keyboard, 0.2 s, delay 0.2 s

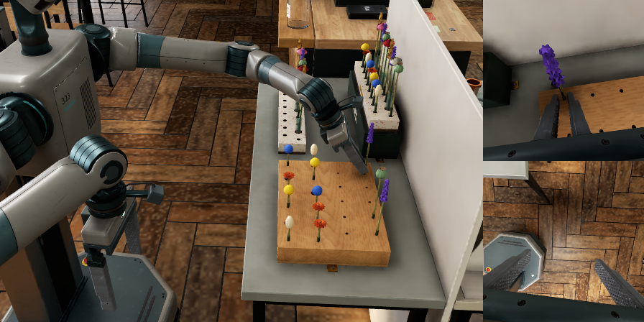R -231 740 671, 0 100 0, -17 0 -99, 128. L 319 855 1158, 54 84 -3, -7 0 -100, 17. Base. Camera 926, -1 58 81, 100 1 0

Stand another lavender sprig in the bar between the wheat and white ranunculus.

-
